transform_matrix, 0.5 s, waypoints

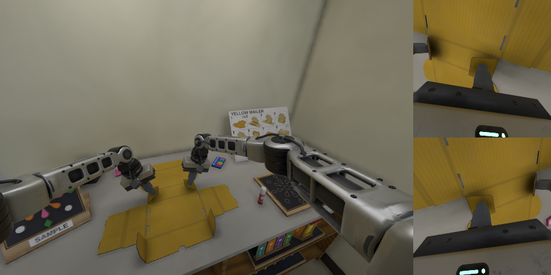R 583 -108 822, 0 32 -95, 0 95 32, 0. L 582 56 821, 0 -32 -95, 0 95 -32, 0. Base. Camera 126 -29 1289, 84 -29 -47, -32 -95 0
right matrix: -1.000 0.003 0.002 0.583 0.004 0.948 0.319 -0.108 -0.001 0.319 -0.948 0.822; gripper: 0.000
left matrix: -1.000 0.001 -0.003 0.582 0.002 0.946 -0.323 0.056 0.003 -0.323 -0.946 0.821; gripper: 0.000
base: 0.000 0.000 0.000

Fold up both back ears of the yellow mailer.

right matrix: -1.000 0.004 0.002 0.583 0.004 0.973 0.230 -0.115 -0.001 0.230 -0.973 0.836
left matrix: -1.000 0.000 -0.005 0.582 0.001 0.972 -0.233 0.063 0.005 -0.233 -0.972 0.834
